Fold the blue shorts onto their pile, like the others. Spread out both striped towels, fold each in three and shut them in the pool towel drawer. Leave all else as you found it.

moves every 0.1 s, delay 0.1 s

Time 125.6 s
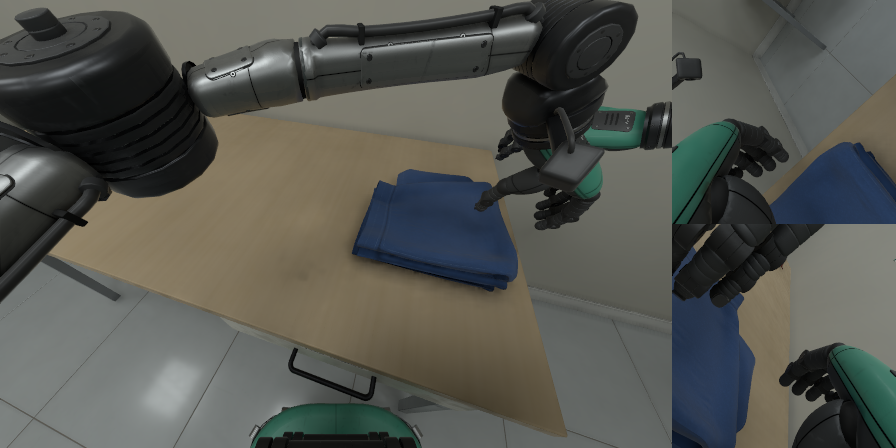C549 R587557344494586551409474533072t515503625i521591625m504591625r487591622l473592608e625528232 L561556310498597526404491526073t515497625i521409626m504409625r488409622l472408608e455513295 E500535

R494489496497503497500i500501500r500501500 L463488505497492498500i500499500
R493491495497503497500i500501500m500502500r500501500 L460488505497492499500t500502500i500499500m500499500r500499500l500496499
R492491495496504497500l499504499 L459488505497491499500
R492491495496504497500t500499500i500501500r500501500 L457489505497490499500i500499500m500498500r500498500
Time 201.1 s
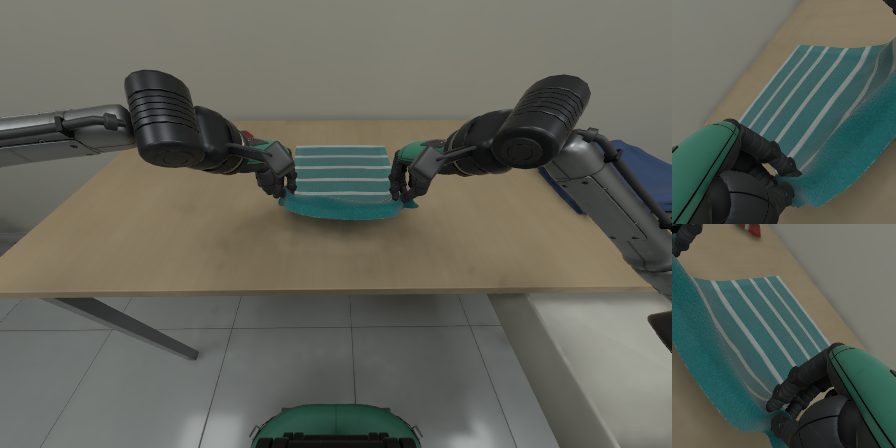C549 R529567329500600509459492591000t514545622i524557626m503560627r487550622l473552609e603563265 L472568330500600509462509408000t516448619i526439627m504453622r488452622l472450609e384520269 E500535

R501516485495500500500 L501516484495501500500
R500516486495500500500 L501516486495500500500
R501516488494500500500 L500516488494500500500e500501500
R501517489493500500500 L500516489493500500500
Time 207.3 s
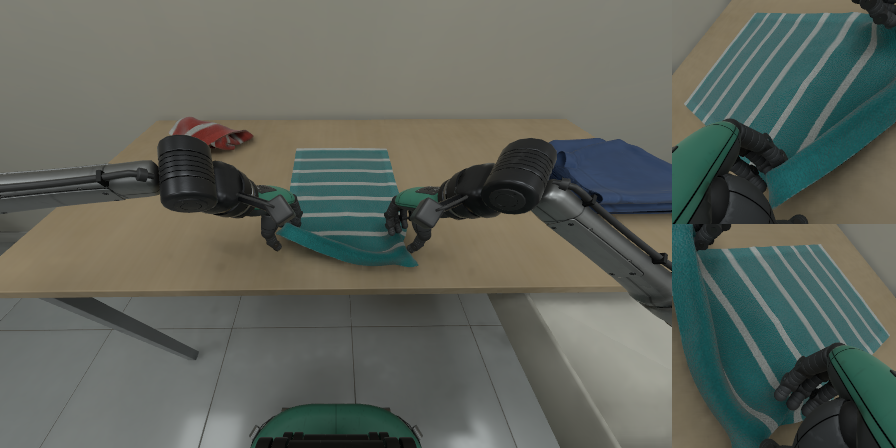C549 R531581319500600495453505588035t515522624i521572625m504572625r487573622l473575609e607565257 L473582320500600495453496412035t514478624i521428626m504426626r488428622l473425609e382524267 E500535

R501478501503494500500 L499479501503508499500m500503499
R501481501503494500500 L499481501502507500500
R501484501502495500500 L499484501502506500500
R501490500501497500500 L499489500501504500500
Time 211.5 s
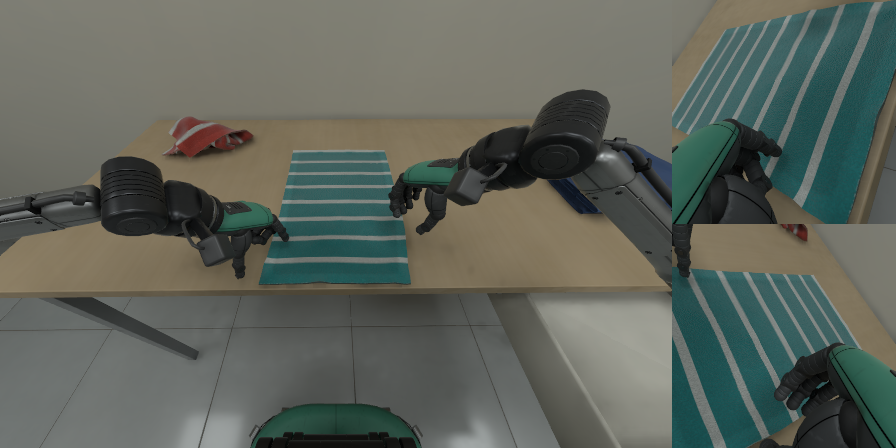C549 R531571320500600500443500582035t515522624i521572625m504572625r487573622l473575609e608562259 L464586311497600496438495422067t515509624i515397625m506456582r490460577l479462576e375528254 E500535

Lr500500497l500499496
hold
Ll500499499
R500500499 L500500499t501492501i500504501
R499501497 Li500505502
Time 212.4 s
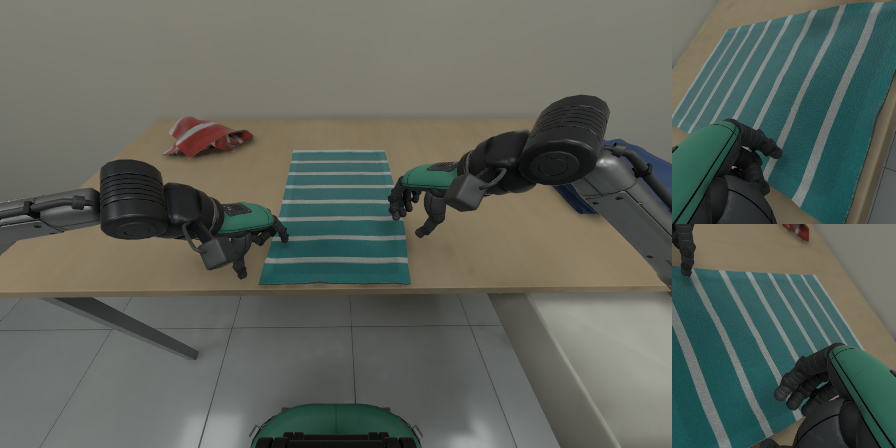C549 R531572319500600500443500582035t515522624i521572625m504572625r487573622l473575609e608562258 L464586311497600496439496421059t515503624i515402625m506456575r490460566l478461560e375528254 E500535

R498504492 L502500497501498500500t500496500i500504500
R498505492 L502500497t500497500i500503500m500500501r500500501
R498505492 L503500497500499499500t500496500i500504500
R498506492 L503500498501498499500t500496500i500504500
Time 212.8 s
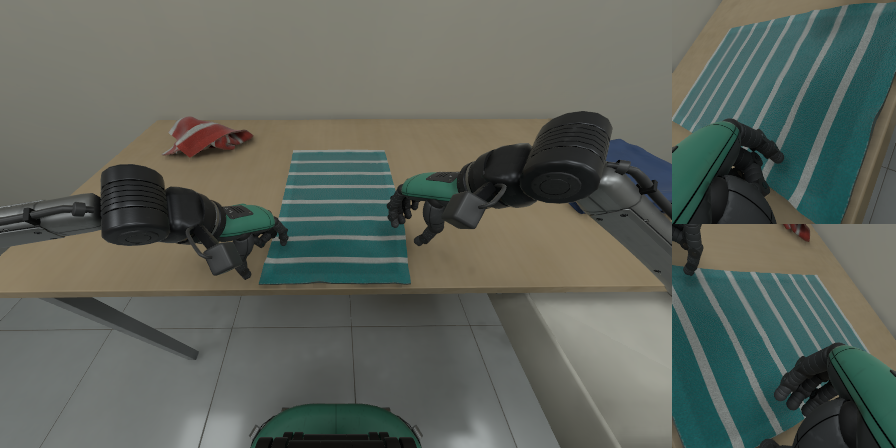C549 R530574316499600501444499583035t515522624i521572625m504572625r487573622l473575609e609563256 L465586310497600497441496419051t515498625i515408626m506457575r490459566l479461560e375528255 E500535

R498506492500501500500 L502499498t500496500
R498507492 L502500497501498499500t500496500i500504500
R498507492 L502500498t500496500
R498507493 L502500498500498500500t500497500i500504500
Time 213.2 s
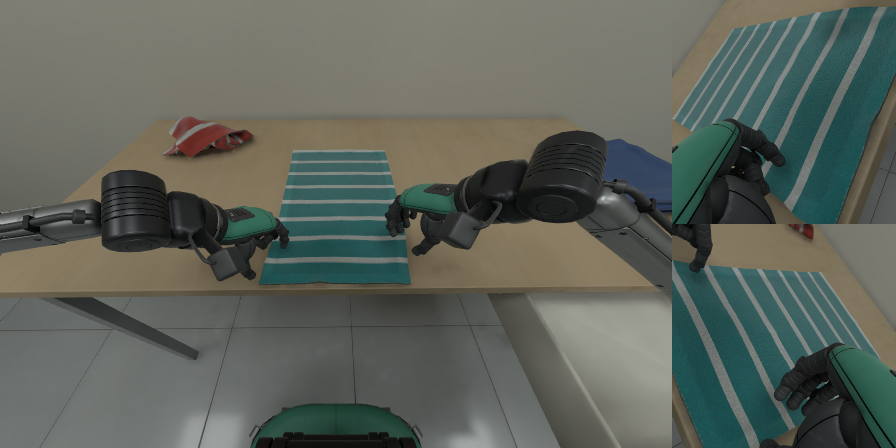C549 R529577312499600501445499583035t515522624i521572625m504572625r487573622l473575609e610563253 L466587309499600498443498418044t515493625i515412626m506456575r490459566l479461560e375528254 E500535

R498507493 L503500498t500497500i500504500
R498508493500501500500 L503500498501499500500t500497500
R499508494 L502501498501499499500t500497500i500504500e500497500
R499508494 L501501497501498499500t500497500i500504500
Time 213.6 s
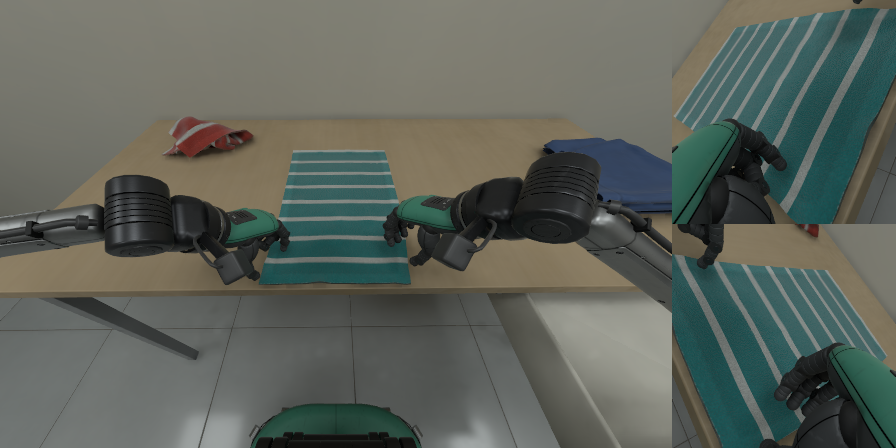C549 R528580309499600501445499584035t515522624i521572625m504572625r487573622l473575609e611564251 L467587308499600499445499417038t515489625i516417626m506456575r490459566l479461560e375528255 E500535

R499508495 L501500498t500497500i500504500
R499508496 Lt500497500i500505500
R499508497 L501501499t500496500i500505500
R499508498 L501501499500499500500t500496500i500506500
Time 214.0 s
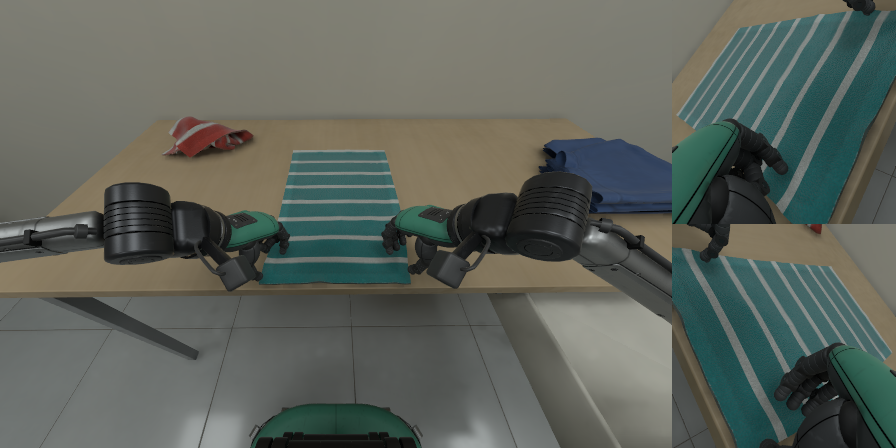C549 R528583307499600501446499584035t515522624i521572625m504572625r487573622l473575609e612564249 L468587308500600500446500416032t515486625i516422626m506456575r490459566l479461560e375528255 E500535

R500508498 L501502499t500496500
R500509499 L500503500t500496500
R500510500 L500506500t500499500i500502500
R500511500 L500509500t500495499i500506499m500500499r500500499l500500499
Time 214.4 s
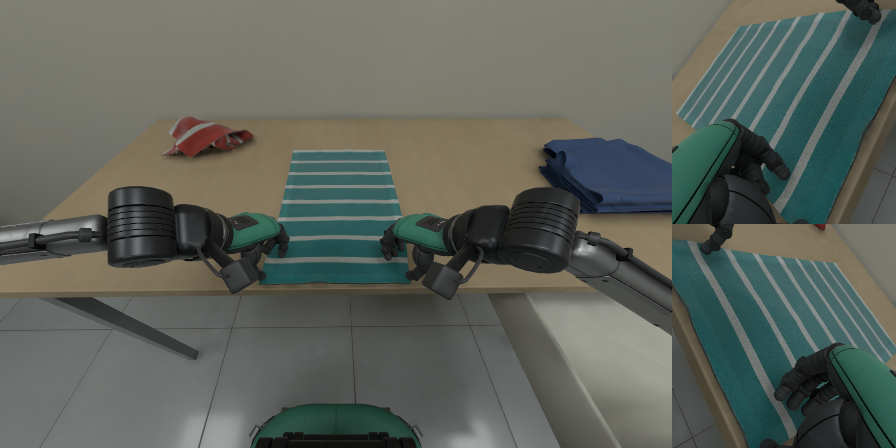C549 R528588307499600501446499584035t515522624i521572625m504572625r487573622l473575609e613565246 L468588307500600500447500415024t515481625i516428626m506456575r490459566l479461560e375528256 E500535

R500511500 L500511500t500498500i499500500r499500500
R500509500 L500510500
R500506500 L500508499
R500503500 Lm500500501
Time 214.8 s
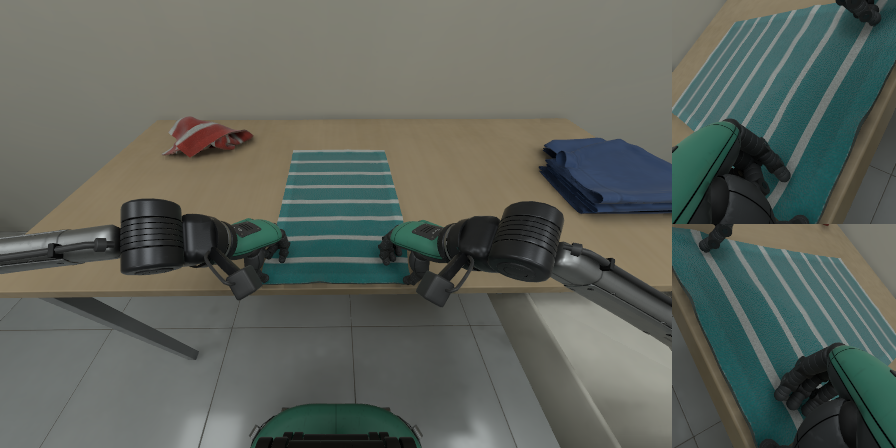C549 R528592307499600501446499584035t515522624i521572625m504572625r487573622l473575609e613565245 L468592307500600500447500415021t515479624i515429626m506456574r490460566l479461559e376530256 E500535

hold
Rt500503500i500499500m500499500r500495500l500495500 Lr501500500
Rt501508499i500497500m500498500 Li500498500
R500501500501500501500t501509499i500496500
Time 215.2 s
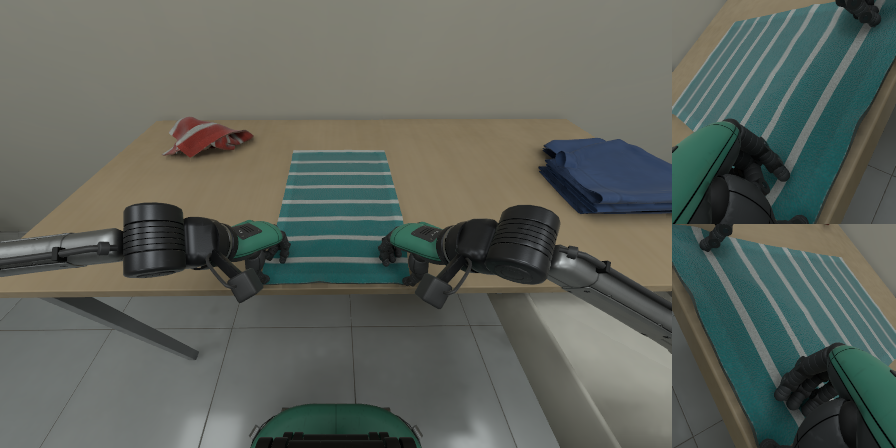C549 R528592307500600501446499584034t515523624i521572625m504571625r487570622l473572609e613566245 L468593307500600500447500415021t515478624i515429626m506456575r490460566l479461559e376530256 E500535

Rt500506499m500498500r500497500l500497500 Ll500500501
R500502499501500501500t500501500m500498500r500497500l499497500 Li500498500
R500503499502500501500r500497500
Rt500498501l500498500
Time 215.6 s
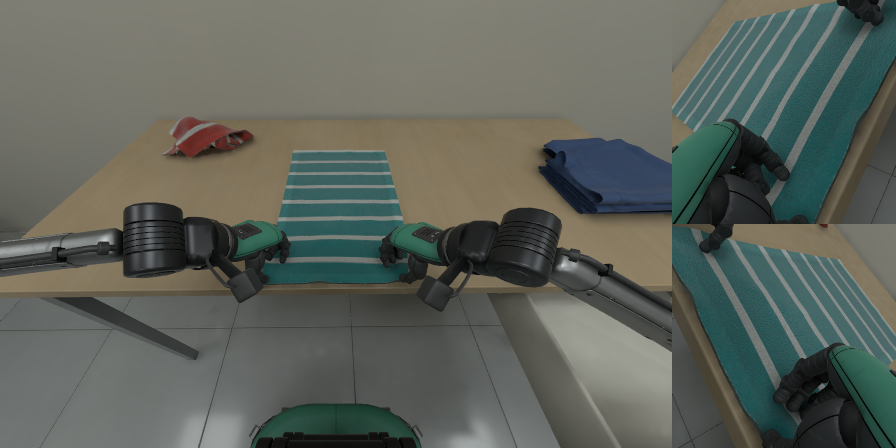C549 R527593307498600503446497584024t515530623i521569625m504569625r487566622l473568609e613565244 L468593307500600500447500415021t515478624i515429625m506456575r491460566l479461560e376530256 E500535

R501503500t500497501
Rr500499500
Rl500499500
hold
Lt500499500i500499500
R500503501t500496501i500501500r500502500l500502500 L500502501t501493499i501506499m500500499r500500499l500500499
Rm500501500r500503500l500503500 L501502502t501486497i501513497m500500497r500500497l500500497
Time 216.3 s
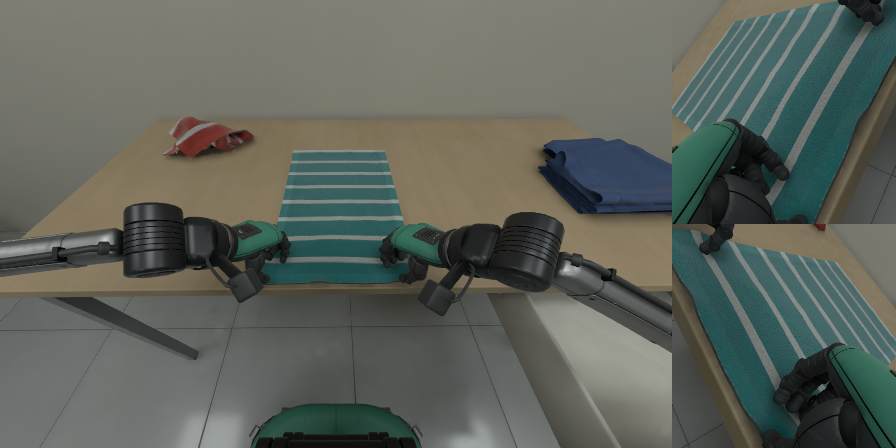C549 R527593307498600504446495584024t515529623i521568625m504568625r487564622l473566609e614565243 L468593308500600500447500415019t515477624i515429625m506456575r491460566l479461560e376530257 E500535

R499503502t500501500i500499500m499500500r500500499l499500500 L501502502t501483496i502516496l501500497
R499503502t500507499i500496499m500499500l500499500 L501502502t501486496i501513497m500500497r499500497
R499503502t501513497i500493499m500497500r500498500 L501501503t501491498i501508498m500500497r499500497l501499498
R499503503t501514496i500493498m500497499l500499500 L501500503i501506499m500500497l501500498
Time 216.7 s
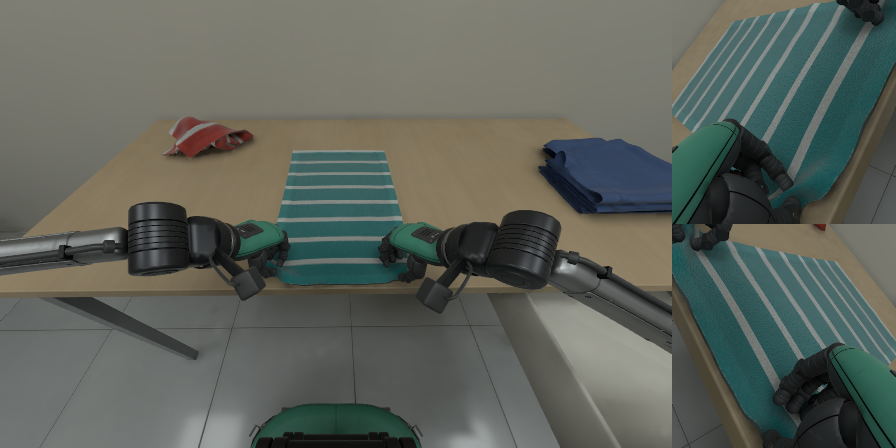C549 R527593307498600504446495584020t515532623i521566624m504567625r487565621l472567609e613565244 L468593308500600500447500415000t516462621i517443622m506456571r490460563l479461557e376530257 E500535

R499502503t501510497i500494499m500496499r500498500l500498500 L501500502t501493499i501506499m500500497r500500497l500500498
R499502502i500495499r500498500l500497500 L501500502t501492498i501508498m500500497l500500498
R499501502r500498500 L501500502t501491498i501508498m500500497r500499497l500500498
Rt500503500i500497500m500498501r500498500l500498500 L501500502i501509497m500500497r500499497l500499498
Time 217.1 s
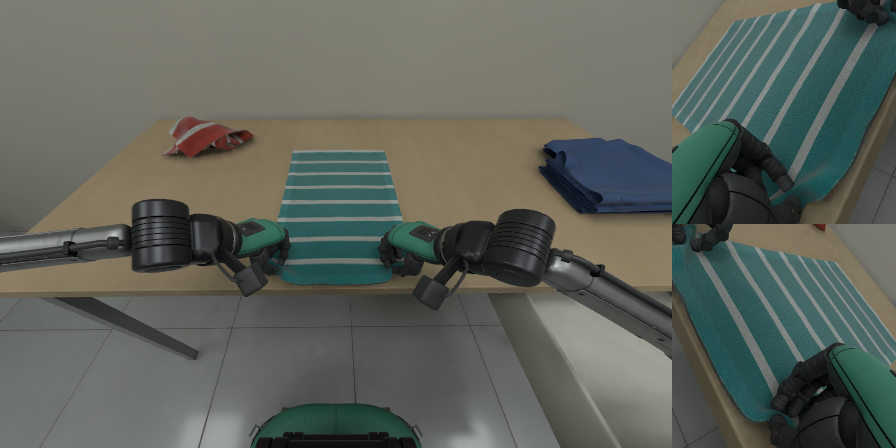C549 R526593309498600504446495584004t516543620i521560623m504563623r487562621l473564609e612566244 L469593309500600500447500415000t516461622i517443623m506456566r490460559l479460554e377530258 E500535

R499501501 L501501502t501490497i502510497m500500497l500499498
R499501501t500504499i500497499m500498500r500498500l500498500 L501501502r500499498
Rt500505499i500496499m500498500r500497500l500497500 Lt501489496i502511496m500499498l500499499
Ri500495499m500498500 Li501511496r500499499l500499499
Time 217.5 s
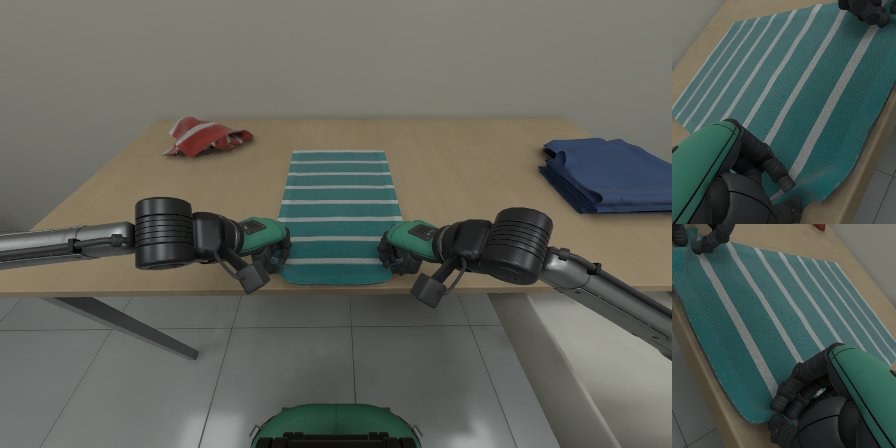C549 R526593309498600504446495584002t516543621i521559624m504561624r487560621l473562609e612567245 L469593310500600500447500415000t516461622i517444624m507456564r490459557l478459552e377530259 E500535

Rt500505498 Lr500498499
R500502501t500506498i499495499m500497500r500498500l500498500
hold
Ri499495499
R500502500t501507497i500494498m500498499r500499500l500499500
Rr500499500l500499500
Rt501508497i500494498
Rm500498500r500499500
Lt501488496
hold
R500501500i500493498r500499500l500499500 L500500501
R500500500 L500499501
R500499500m500498499 L500498500
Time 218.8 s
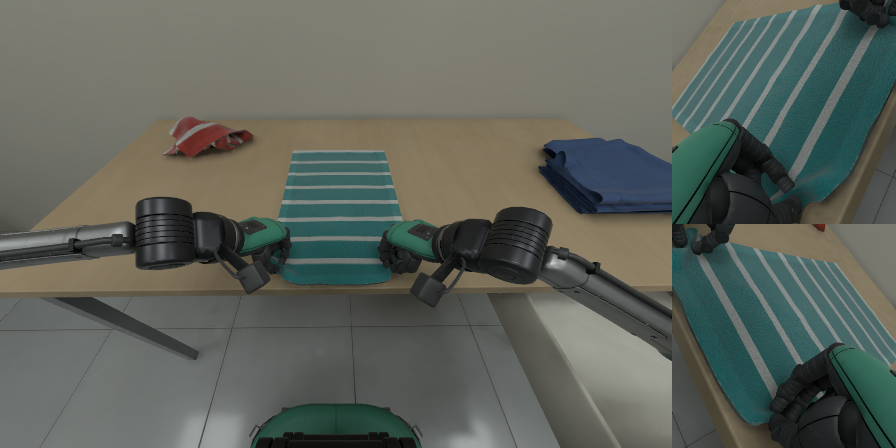C549 R526593309498600504446495584000t516544621i521558625m504558624r487555622l473558609e612567245 L469593310500600500447500415000t516461623i516444624m507455563r490457556l478458551e377530259 E500535

R500497500 L500496500i502512496
R500494501t500506498m500497499r500499500 L500493501
R500491501 L500491502
R500489502 L500488503t501487496
